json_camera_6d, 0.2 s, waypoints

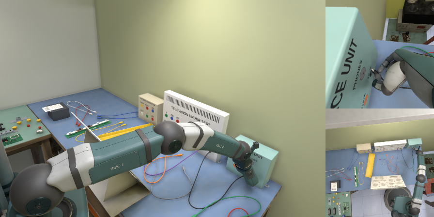R 386 312 965, 12 29 95, 41 86 -31, 1, tips 18 33 108, 19 54 109, 6 45 63. Base. Camera 720, 5 -90 -43
{"arm": {"position": [0.386, 0.312, 0.965], "rotation": [0.904, -0.428, 0.012, 0.410, 0.857, -0.312], "gripper": 0.001, "thumb": [0.018, 0.033, 0.108], "index": [0.019, 0.054, 0.109], "middle": [0.006, 0.045, 0.063]}, "base": [0.000, 0.000, 0.000]}

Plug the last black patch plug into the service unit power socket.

{"arm": {"position": [0.386, 0.312, 0.965], "rotation": [0.903, -0.429, 0.012, 0.411, 0.857, -0.309], "gripper": 0.001, "thumb": [0.019, 0.039, 0.103], "index": [0.020, 0.046, 0.104], "middle": [0.006, 0.045, 0.063]}, "base": [0.000, 0.000, 0.000]}
